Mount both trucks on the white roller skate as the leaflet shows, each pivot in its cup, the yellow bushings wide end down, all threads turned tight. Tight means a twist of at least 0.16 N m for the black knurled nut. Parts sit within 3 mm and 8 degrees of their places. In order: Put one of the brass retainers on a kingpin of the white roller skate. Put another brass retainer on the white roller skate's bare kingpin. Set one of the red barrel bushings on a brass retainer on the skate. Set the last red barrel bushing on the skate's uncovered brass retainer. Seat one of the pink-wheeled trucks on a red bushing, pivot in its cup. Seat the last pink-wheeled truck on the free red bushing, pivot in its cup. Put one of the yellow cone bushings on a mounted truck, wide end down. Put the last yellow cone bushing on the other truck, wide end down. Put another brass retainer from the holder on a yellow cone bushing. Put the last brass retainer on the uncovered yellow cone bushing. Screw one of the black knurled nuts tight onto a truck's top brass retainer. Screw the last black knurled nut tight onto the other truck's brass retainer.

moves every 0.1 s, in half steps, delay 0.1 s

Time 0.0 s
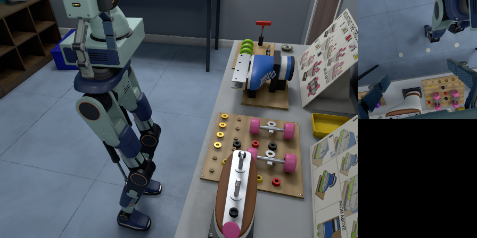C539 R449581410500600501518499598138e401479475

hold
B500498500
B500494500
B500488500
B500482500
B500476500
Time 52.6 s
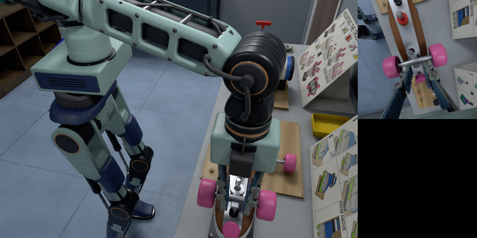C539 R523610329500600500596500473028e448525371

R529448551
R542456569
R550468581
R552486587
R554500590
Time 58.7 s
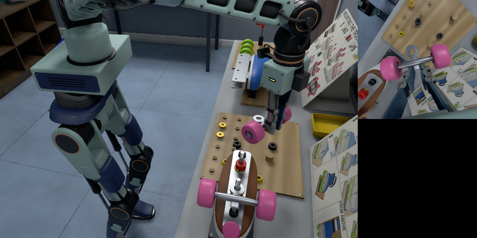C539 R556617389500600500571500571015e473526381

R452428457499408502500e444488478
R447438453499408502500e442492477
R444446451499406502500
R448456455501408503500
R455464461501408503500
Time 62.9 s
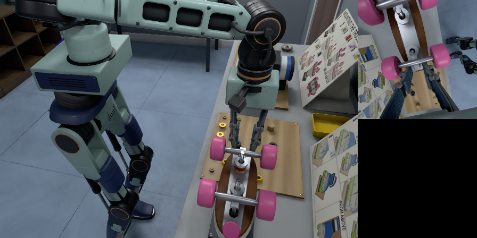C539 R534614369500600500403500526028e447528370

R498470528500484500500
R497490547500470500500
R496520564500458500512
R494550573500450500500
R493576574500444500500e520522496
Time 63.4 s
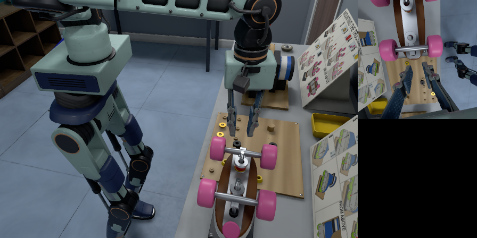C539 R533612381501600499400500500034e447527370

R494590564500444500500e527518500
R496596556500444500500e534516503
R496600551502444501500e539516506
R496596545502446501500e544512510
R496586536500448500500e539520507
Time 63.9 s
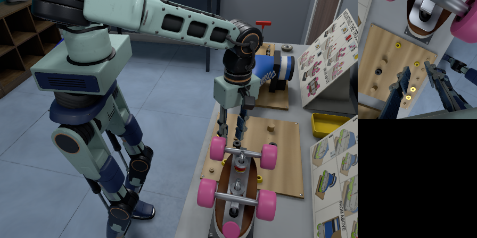C539 R531638397499600500414499449040e458532371

R498572528499454497500e530526503
R498556519501464498500e526514506
R499540511500478500500e523502509
R499528506500490500500e515506505
R499516502
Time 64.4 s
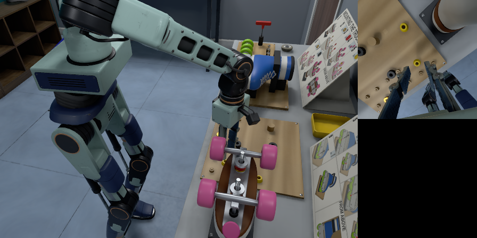C539 R531655403500600500436500423040e465536373

R500506500
hold
R500502500
hold
hold
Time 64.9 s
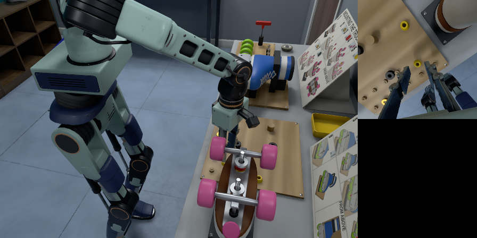C539 R531656403500600500436500423040e465537373

hold
R500510500
R500522500
R500532500
R500536500
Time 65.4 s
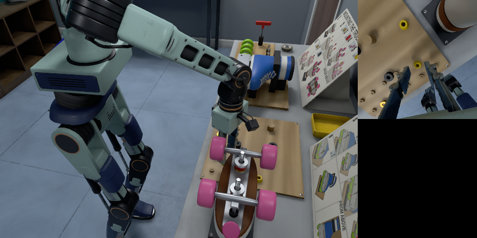C539 R531660403500600500436500423040e466538373

R499528502
R500518500
R500510500
R500504500
hold
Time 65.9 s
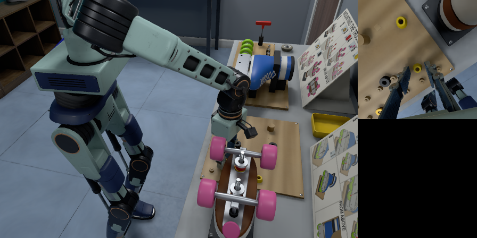C539 R531665403500600500436500423040e468543372

R500500500500500500460
hold
hold
hold
hold
hold
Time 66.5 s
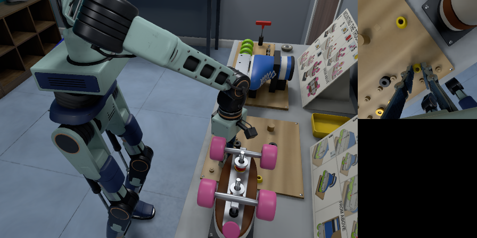C539 R531665403500600500436500423022e468543372

hold
hold
R500490500
R499476497
R499452493500502500500
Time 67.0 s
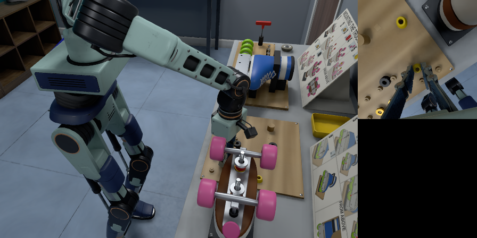C539 R531664403500600500436500423022e467541372

R499432488500508500500
R498412481500514500500
R498402472500520500500
R496396467502528501500
R497394465502536501500
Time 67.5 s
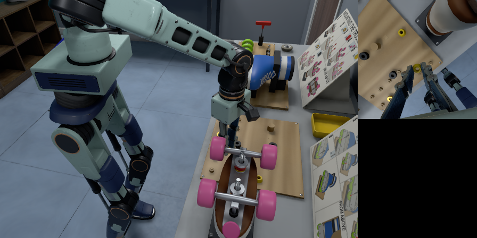C539 R530642398501600499427500432022e457526373

R497396461501538503500
R497398456501538503500
R497398450500540500500
R495404445500542500500
R495408436502542501500
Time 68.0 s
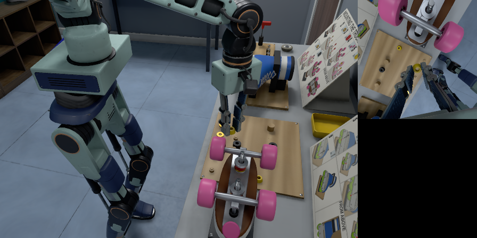C539 R529616388501600500409500459022e448514377

R495418427502540501500
R493434412499540502500
R491452403499540502500
R493476395500540500500e502506496
R492496392500538500500
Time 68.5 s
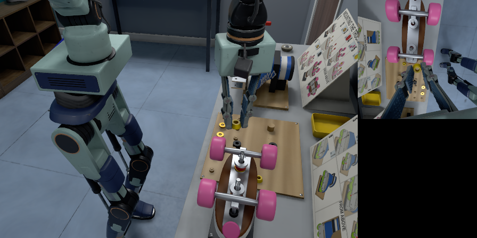C539 R527595363500600501400500500022e443509379

R492512401497532501500
R492524414497526501500
R494530437498520499500
R497532459498512499500
R499526479
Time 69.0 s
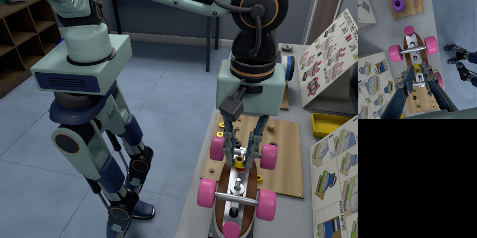C539 R525600341500600501403500525022e446517374

R501520494498502499500
R500512500
R500506500
hold
hold
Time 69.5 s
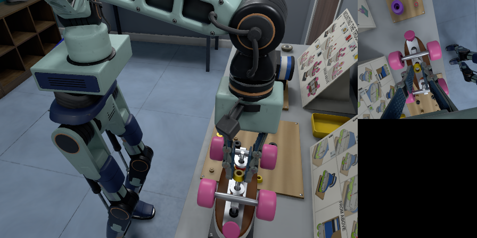C539 R525604339500600500404500527022e446519374

hold
R500504500
R502510501
R502514501
R500516500
R500526500
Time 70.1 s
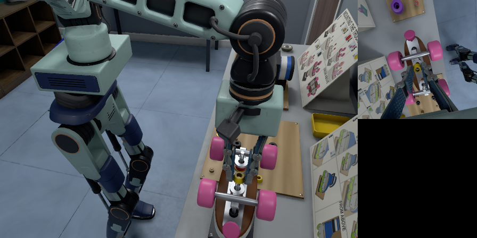C539 R526605339500600500404500527022e446520373

R500534500
R500530500
R500518500
R500510500
hold
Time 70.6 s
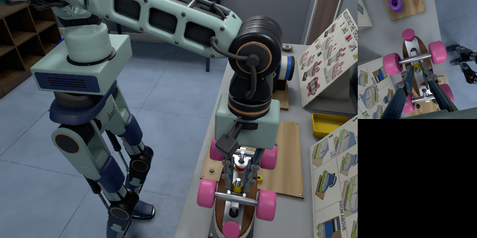C539 R526612339500600500404500527022e446523372

hold
R500500500499500502514
hold
hold
hold
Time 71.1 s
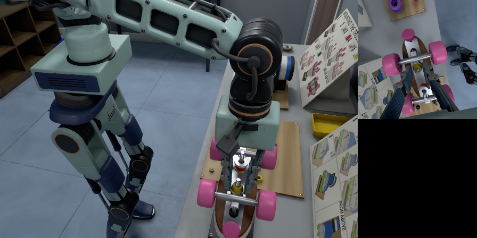C539 R526613339500600500404500527032e447523372

hold
R500490500
R501478503
R505466509500502500500
R511460519501504498504
